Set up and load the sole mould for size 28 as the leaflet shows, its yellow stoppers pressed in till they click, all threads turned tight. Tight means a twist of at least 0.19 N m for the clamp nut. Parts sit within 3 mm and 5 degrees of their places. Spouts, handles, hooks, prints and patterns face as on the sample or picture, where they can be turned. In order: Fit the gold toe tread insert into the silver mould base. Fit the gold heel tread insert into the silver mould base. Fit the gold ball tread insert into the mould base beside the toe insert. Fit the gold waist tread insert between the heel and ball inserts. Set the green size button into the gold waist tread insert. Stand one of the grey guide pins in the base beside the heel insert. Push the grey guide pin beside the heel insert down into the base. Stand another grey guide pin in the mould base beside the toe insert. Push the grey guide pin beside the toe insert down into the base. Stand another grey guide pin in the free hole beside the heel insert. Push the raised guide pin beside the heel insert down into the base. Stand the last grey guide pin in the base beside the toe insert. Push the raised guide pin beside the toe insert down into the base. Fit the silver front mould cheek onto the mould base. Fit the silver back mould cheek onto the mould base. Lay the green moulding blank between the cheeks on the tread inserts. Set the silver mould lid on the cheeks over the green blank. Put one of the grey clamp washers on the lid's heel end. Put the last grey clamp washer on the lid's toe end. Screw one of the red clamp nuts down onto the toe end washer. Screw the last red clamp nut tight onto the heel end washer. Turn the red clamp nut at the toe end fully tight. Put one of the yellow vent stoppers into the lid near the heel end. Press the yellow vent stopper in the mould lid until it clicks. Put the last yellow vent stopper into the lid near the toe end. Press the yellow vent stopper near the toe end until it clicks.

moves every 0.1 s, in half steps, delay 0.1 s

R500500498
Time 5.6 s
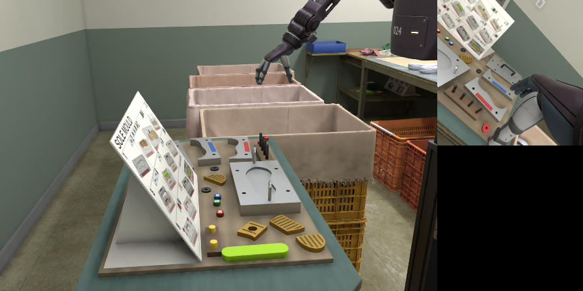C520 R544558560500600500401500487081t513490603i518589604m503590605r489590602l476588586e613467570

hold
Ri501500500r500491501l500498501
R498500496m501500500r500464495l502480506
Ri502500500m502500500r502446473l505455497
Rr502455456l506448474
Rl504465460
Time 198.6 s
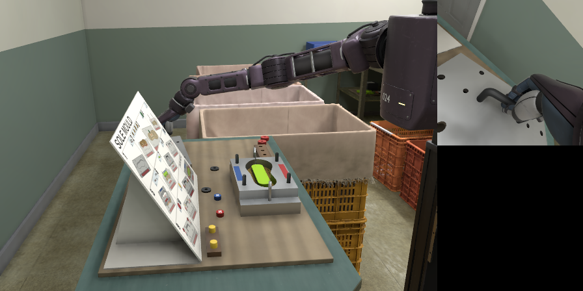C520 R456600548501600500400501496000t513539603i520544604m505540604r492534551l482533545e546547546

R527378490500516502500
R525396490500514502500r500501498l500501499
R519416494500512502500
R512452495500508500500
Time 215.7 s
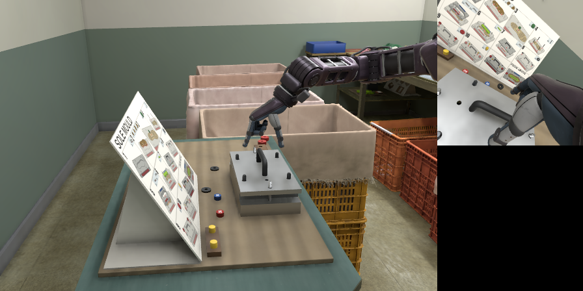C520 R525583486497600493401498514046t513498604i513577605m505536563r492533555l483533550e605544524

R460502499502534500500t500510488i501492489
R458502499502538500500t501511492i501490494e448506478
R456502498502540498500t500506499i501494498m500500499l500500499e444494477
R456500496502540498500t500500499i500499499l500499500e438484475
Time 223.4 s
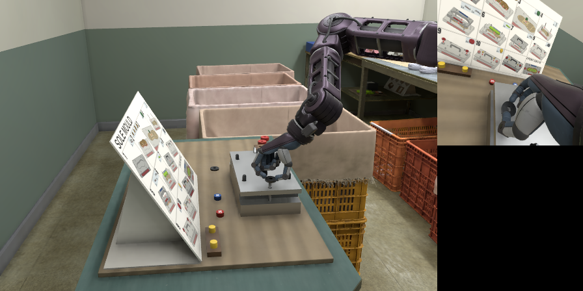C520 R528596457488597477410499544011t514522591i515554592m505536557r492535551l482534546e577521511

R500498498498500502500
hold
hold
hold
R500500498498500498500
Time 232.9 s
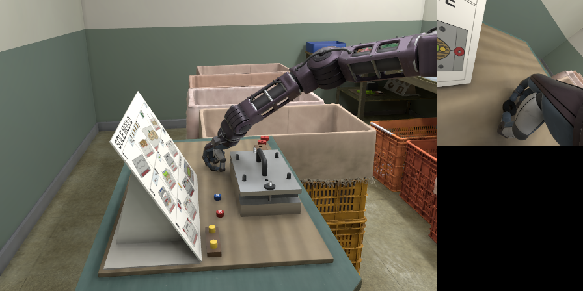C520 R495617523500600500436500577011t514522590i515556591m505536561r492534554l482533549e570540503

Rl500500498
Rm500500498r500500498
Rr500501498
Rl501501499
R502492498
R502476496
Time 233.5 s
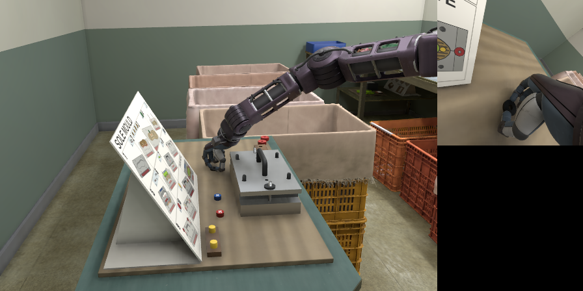C520 R495617523500600500436500577011t514522590i514556591m505536558r492535551l482534546e570539503

R497452494500502500500
R485428483498504500500
R492416473498508502500
R517414467498510502500e522440528
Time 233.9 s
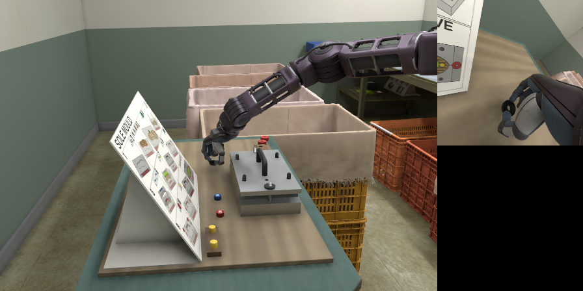C520 R493608521500600500438500578011t514522590i514555592m505536558r492535551l482534546e570533505

R553422468500510502500e540436545
R579434472500508502500e562440553
R598448478498506502500e573456558
R607464487498504500500e584470557
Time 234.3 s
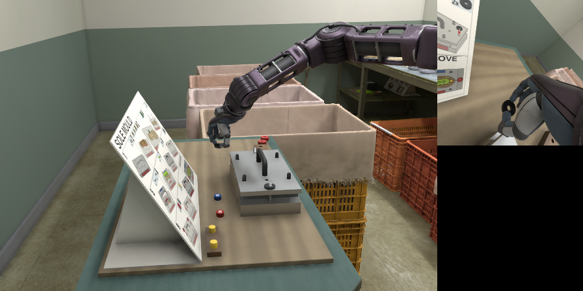C520 R503594516498600499442499582011t514522590i514555592m505536558r492535551l482534546e581522515

R603484494e580482549
R589506497500502498500
R562522499
R534528499
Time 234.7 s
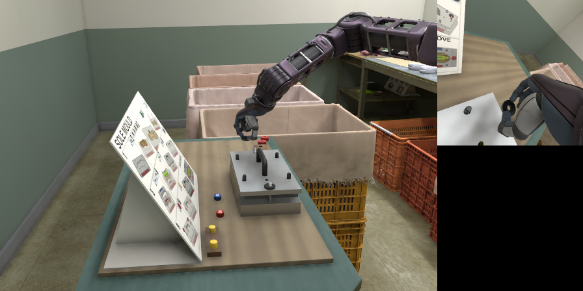C520 R521591514497600499444499583011t514522590i514555592m505536558r492535551l482534546e593520522

R514522497
R504512496
hold
hold
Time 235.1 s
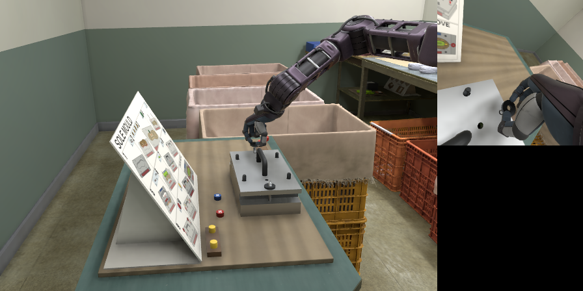C520 R524595514498600499444500583011t514522590i514555592m505536558r492535551l482534546e594522522

hold
R500500500494500500500
R500502500488502497500
R500504502486502497500
R500504500490502497500
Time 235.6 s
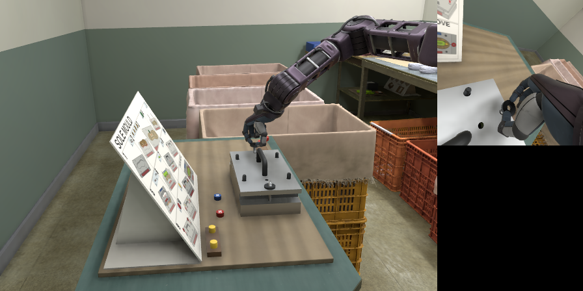C520 R524596515499600494445504583011t514522590i514555592m505536558r492535551l482534546e594522522

R500502500494500498500
hold
hold
hold
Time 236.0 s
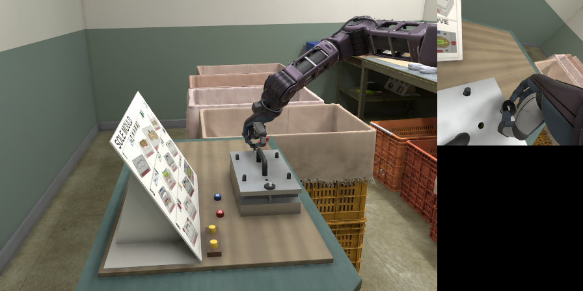C520 R524596515500600490445508583011t514522590i514555592m505536558r492535551l482534546e595522523

R502498496
hold
R502498496
R502498496500498498500
hold
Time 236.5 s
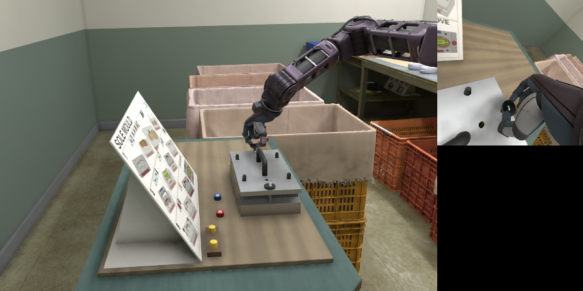C520 R524596514501600490445509583011t514522590i514555592m505536558r492535551l482534546e595522523

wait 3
R500500498
R500504500
R500508500
R502508498
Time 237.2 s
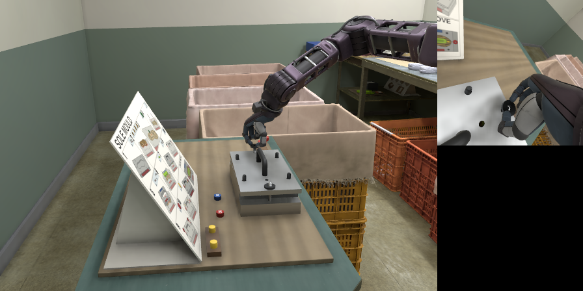C520 R524597515501600490444509582011t514522590i514555592m505536558r492535551l482534546e594522522

R502508496
R502510498
R500510498
R500510498
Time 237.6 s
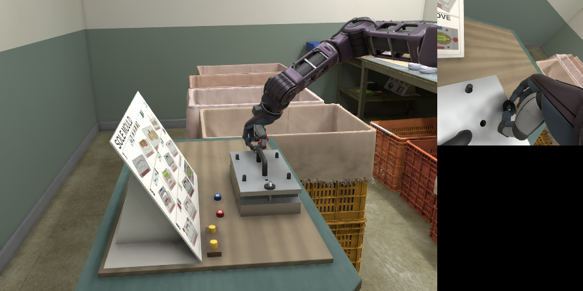C520 R524599515501599490444509582011t514522590i514555592m505536558r492535551l482534546e594523522

R500508498
R500508498
hold
hold
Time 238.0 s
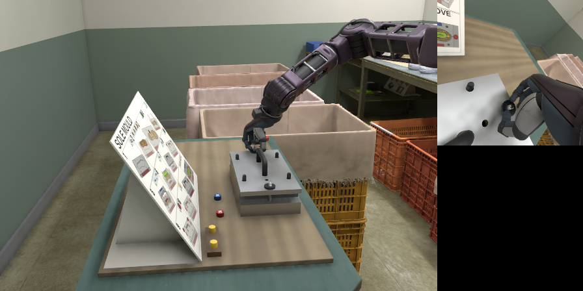C520 R524601515501600490444509582011t514522590i514555592m505536558r492535551l482534546e593524522

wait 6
Rt499501500
R502498498t500501500i500499500
Rt500499500i500501500
Rt500496500i500504500
Rt500495501i500505500
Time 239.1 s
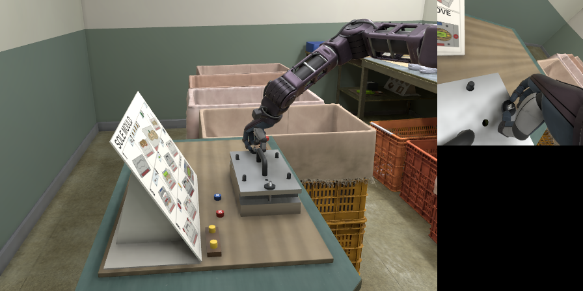C520 R524600515501599490444509582011t514522590i514556592m505536558r492535551l482534546e594524522

Rt499496500m500500501r500500501l500500501
Ri499503500
Rt500500499
Rm500500501
hold
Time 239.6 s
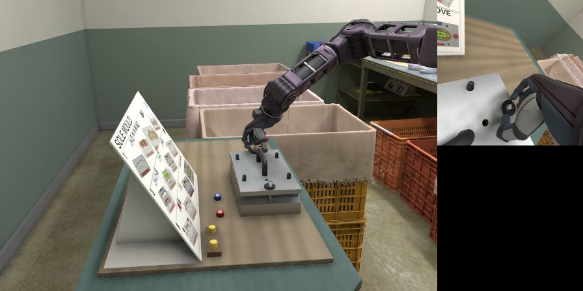C520 R524600514501600490444509582018t514518590i514561591m505536559r492535552l482534547e594524522

hold
R502482500
R506466504
R520456528502502502500m500500501r500500501l500500501
R532460547m500500502r500499502l500499502
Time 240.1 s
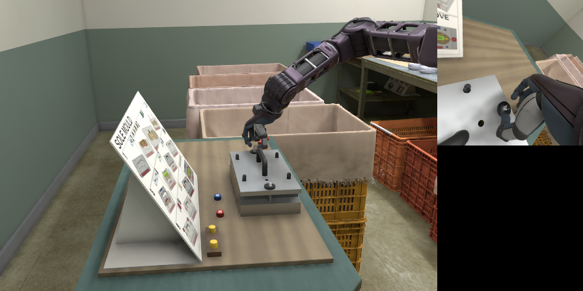C520 R525596516501600490444509583018t514518590i514561592m505536560r492535552l482534547e597522523

R529474542502500500500r500499503l500499502
R514488519m500500502l500499502
hold
Rr500500501
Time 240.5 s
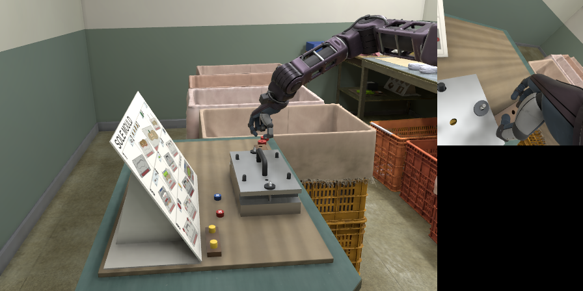C520 R529592522501600491444508583018t514518590i514561592m505536562r492534555l482533550e603522526

hold
Rt500499502i500501502m500500501
Rt500495507i500507508m500501510
Rt500486513i501517513m499512529
R500498496t499477512i504523511m499537540
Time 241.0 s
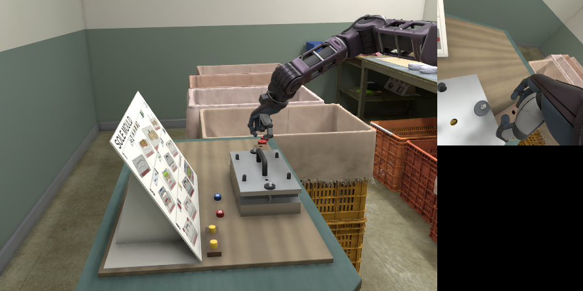C520 R529592522501600491444508583023t514515594i513566597m505536568r492534555l482533550e603522525

Rt499477506i506519504m500549532
Rm501542515
Ri503503499m501524502
hold
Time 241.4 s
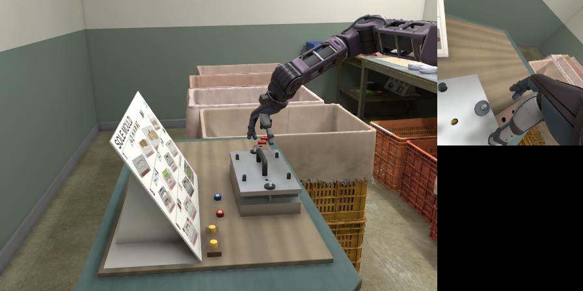C520 R529592522501600491444508583081t513491604i519585605m505584606r492534555l482533550e602522525

Rt500499500
hold
hold
hold
R503500514502500500500t500511501i500490500m500488500
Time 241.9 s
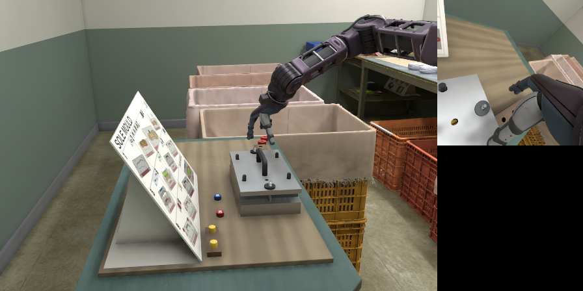C520 R529592522501600491444508583081t513490603i519586605m505589605r492534555l482533550e602522525

R505502535
R511504563504500500500t500513501i500490500m500488500
R513508581506500500500t499511500i501492499m500488500e527504508
R514514593508498501500t499512500i501489500m500488500e524506506
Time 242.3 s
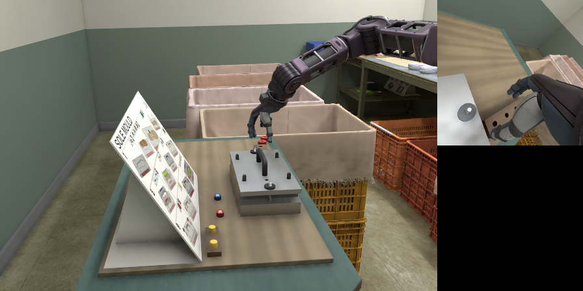C520 R531593532501600493444506583059t513503605i520574606m505575605r492534555l482533550e606523527

R516520600508498501500t500505500i500498500m500498500e520510506
R515526606t501521497i499491499m500491498r500500498l500500499
R515524608506500502500t500503500i500497500m500497500r499500500l501500500
R515522606t500505500i500496500m500496500
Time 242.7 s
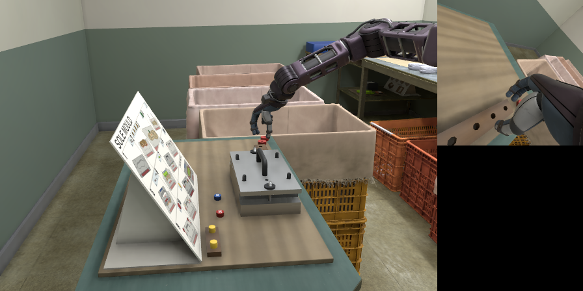C520 R534598553501600497444503582033t513519604i520565605m505565604r492534554l482533549e608525527

R515518606t500494501r500500501l500500501
R517514606504500500500
R520514604
R519518592504500500500
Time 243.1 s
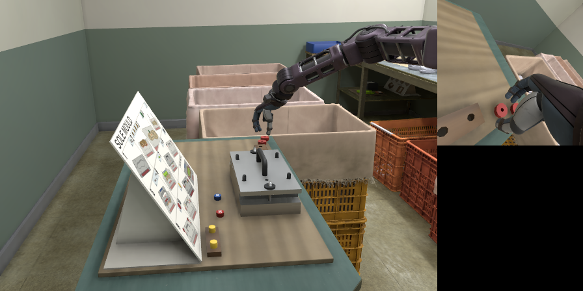C520 R537602573500600498443502582038t513514605i520565605m505565605r492534555l482533550e605529526

R514524575
R508526547504500500500
R504524522
R502514506
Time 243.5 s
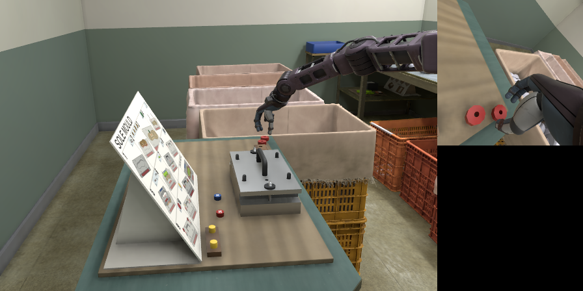C520 R539607584500600500443500582039t513514605i520565605m505565605r492534555l482533550e599537523

R502506498
R502500496
hold
hold
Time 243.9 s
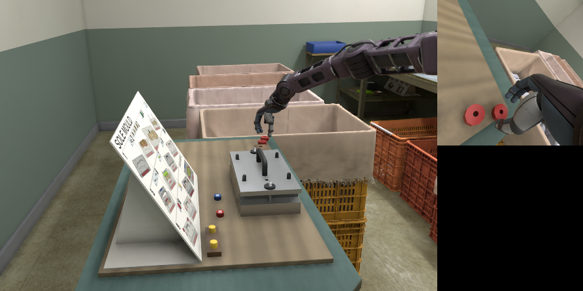C520 R539608585500600500443500582039t513514605i520565605m505565605r492534555l482533550e598538523

R502508496
R502520494
R502524494500498500500
R502520494
hold
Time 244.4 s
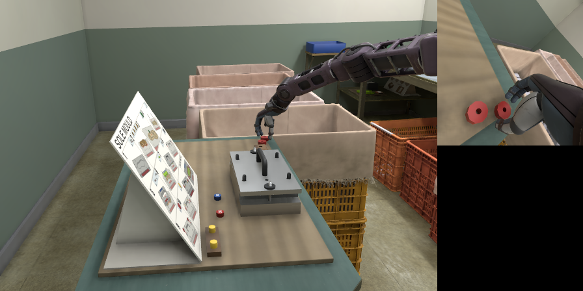C520 R539611585500600500443500582039t513514605i520565605m505565605r492534555l482533550e597541522

hold
R502498496
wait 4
R502496496
hold
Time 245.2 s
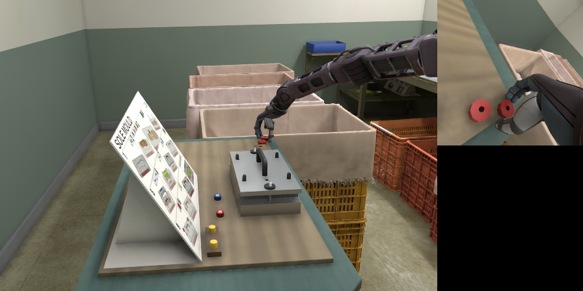C520 R539612584500600500443500582039t513514605i520565605m505565605r492534555l482533550e597541522

hold
hold
Rt500506500i500495500m500495500
hold
Rt500506500i500494500
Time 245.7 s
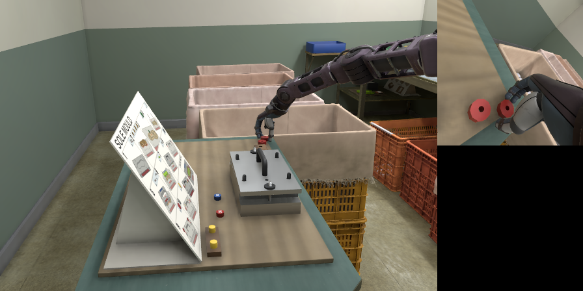C520 R540612584500600500443500582032t513517605i520561606m505562605r492534555l482533550e597541522

Rt500505500i500494500m500495500
Rt500505500i500494500m500495500
Rt500502500i500496500
Rt500500499i500500499m500495500
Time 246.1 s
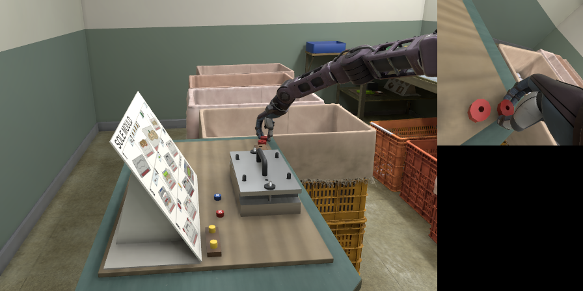C520 R540612584500600500443500582025t513520605i520557606m505557605r492534555l482533550e597541522

Rt500506499i500497499m500499500
Rt501511498i499495499m500498499r500500498l501500498
Rt501513497i499494499
Rt501509498r500500497
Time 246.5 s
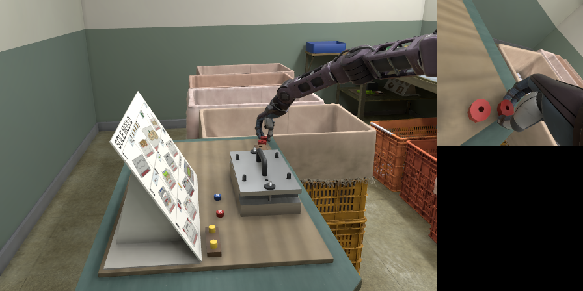C520 R540612584500600500443500582023t513521605i520557606m505557605r492534554l482533549e597541522

Rm500497499l501500498
Rr500500498
Rr500500498l500500498
hold
Rt501509498m500496498r500500498l500500498
R502488496r500500498
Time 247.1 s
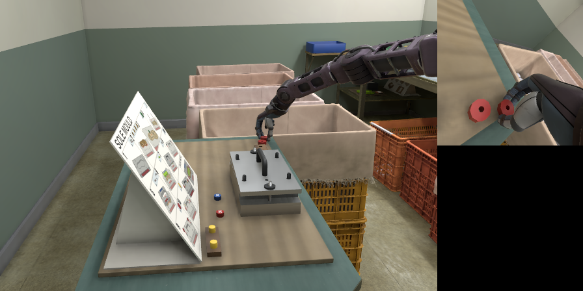C520 R540612584500600500443500582023t513521605i520557606m505557605r492534551l482533546e597541522

R502470496l500501498
R505458492500492500500r500501498
R511458491498478500500t501510498i499493498
R512466481496466498500l500501499
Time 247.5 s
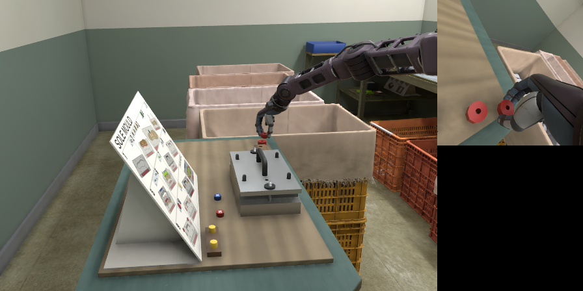C520 R540607584500600500440500580023t513521605i520557606m505557605r492534549l482534544e601536524

R505472468494462496500r499501499
R494474451495460494500
R485472437495458494500
R478468424496458496500t501511497r500501499l500501499e521474510
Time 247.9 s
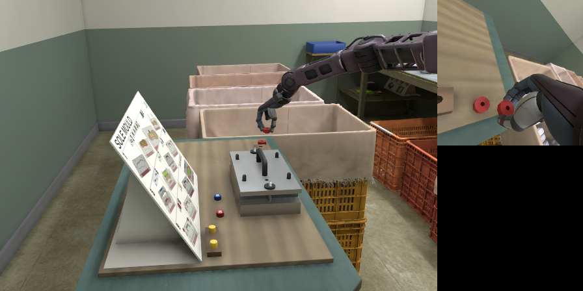C520 R540602578504600497422505562023t513521605i520556605m505557605r491535548l482534543e607533526

R471466415496458496500t501512497m500496499
R470466407496458496500
R468466403496458496500
R470468397498458496500
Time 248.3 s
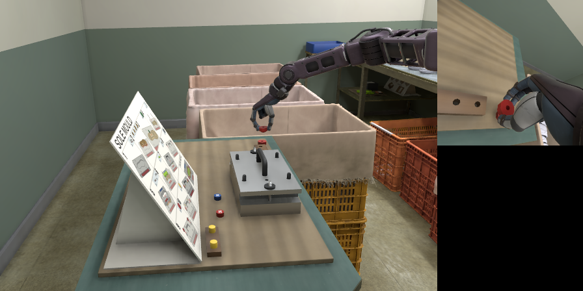C520 R534596562508600497408508538023t512521605i520556605m505557605r491536547l482535543e610529527

R473470393498456496500
R473472387498456498500
R475474388500458498500e494486500
R479476394500458502500e492488499
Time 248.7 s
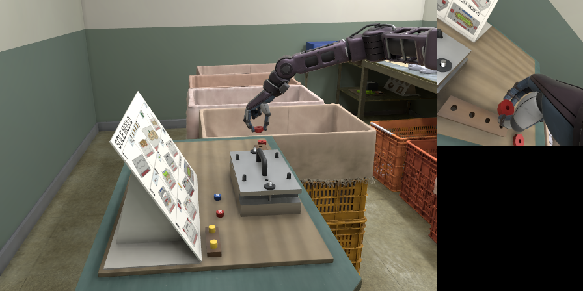C520 R529591542510599499401511510023t512521605i520556605m505557605r491536547l482535542e610527527

R484480402500458504500e494494498
R491484415497458508500
R494486425497460514500
R495496437495464516500
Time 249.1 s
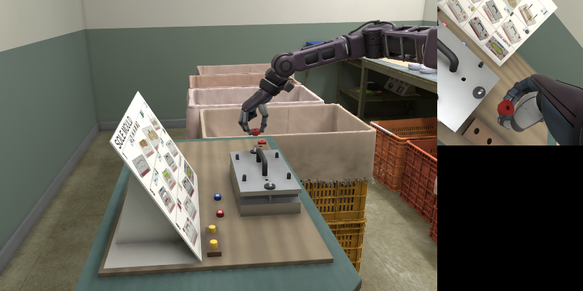C520 R526587524507600502402507483023t512521605i520556605m505557605r491536547l482535542e610526527

R496508448495468514500
R497518460495476510500
R500524476498486506500
R501522490
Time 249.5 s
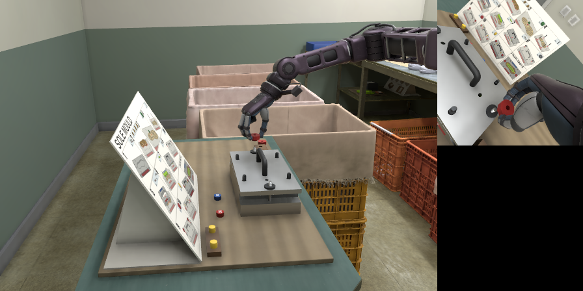C520 R524589515498600500407498464023t512521605i520556605m505557605r491536547l482535542e610528527

hold
hold
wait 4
R500500498
hold
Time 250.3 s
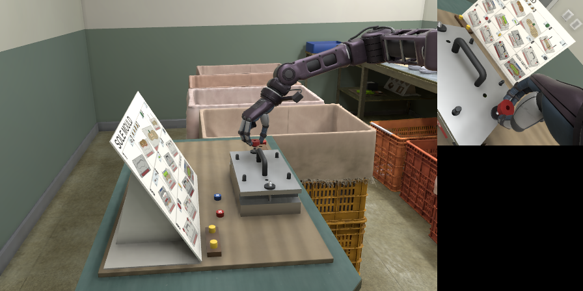C520 R524591515498600499407498463023t512521605i520556605m505557605r491536547l482535542e610529527

hold
R500498498
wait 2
R500500498498500498500
R500504498496500496500
R500506498t502511497
R502506498
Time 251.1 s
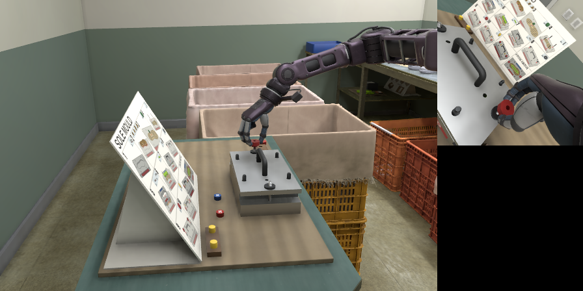C520 R524592515500600498407499463023t512521605i520556605m505557605r491536547l482535542e609529527

R502504496
R502506496
R500506498
R500506498
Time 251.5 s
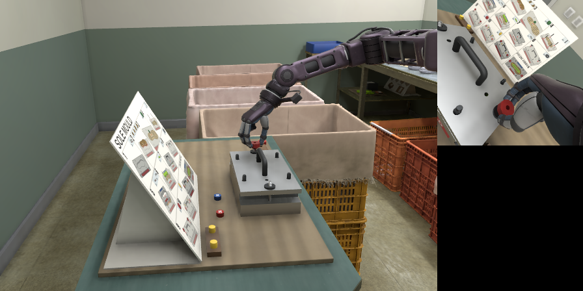C520 R524593515500600498407499463023t513521604i520557605m505557605r491536547l482535543e608530527

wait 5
R500502498
hold
hold
R500500496502500500500t501508498i499495499m500497499
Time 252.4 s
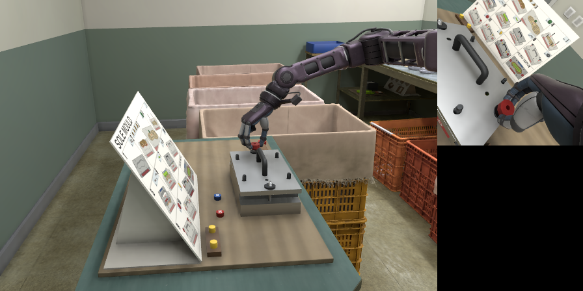C520 R524594515500600498407499463023t513521604i520556605m505557605r491536547l482535542e608530527

R500498496504500500500t500503500i500498500m500499500
R500498496504500500500t500499500i500501500m500501500
R496498500t500497500i500503500m500503500e492490499
R483500511t500496500i500505500m500505500e484496495
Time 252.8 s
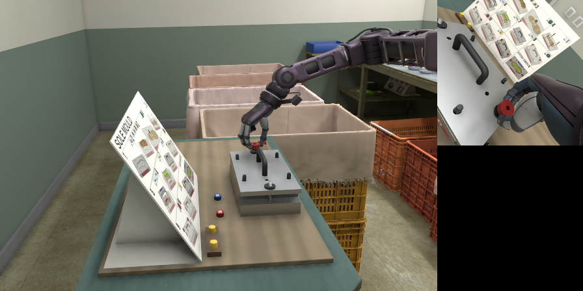C520 R524594515500600500407499463025t513520605i520557606m505558605r491536547l482535542e608529527

R470498518
R487500483t500498500
R517500443
R542498447
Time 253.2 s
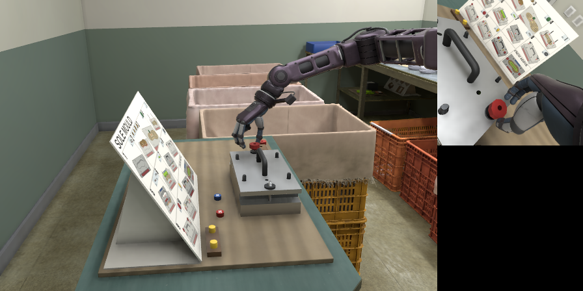C520 R521594515500600500407500463037t509512605i520562606m505562605r491536547l482535542e606529526

R545496486t505505500
R521500542t502502500i500501500r500500501l500500501
R486500571t500501500r500497503l501498503
R460500553r500498505l501498504
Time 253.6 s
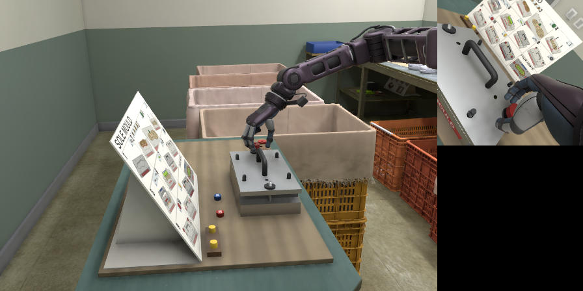C520 R527594514499600500407499463036t514516605i520563606m505567606r492536547l481535543e610529527

R457502511
R482500452l500499503e476492496
R516498425r500501503l500500503
R543496443l500499502
